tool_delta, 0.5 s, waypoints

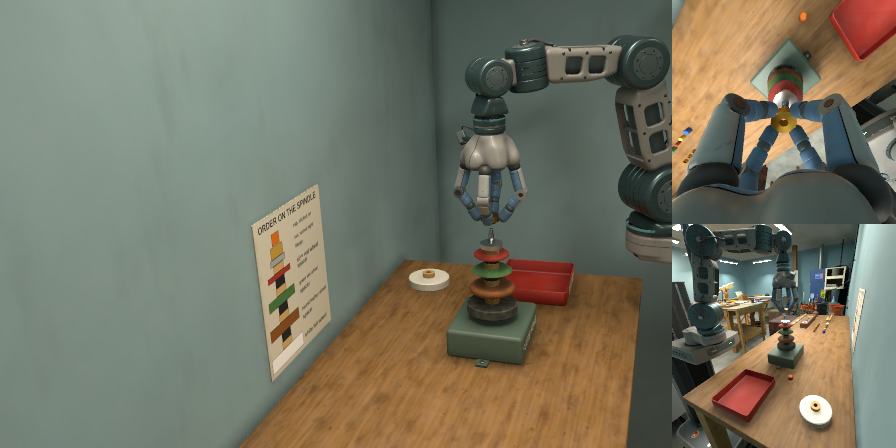R 262 444 1318, 0 100 0, 92 0 -39, 29, tips 0 -24 156, 24 0 156, 0 24 157, -24 0 156. Base. Camera 724, -3 32 95, 100 8 0

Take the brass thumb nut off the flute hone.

R424480542500500548485t500519490i471500484m500470483r528500484 B500500500
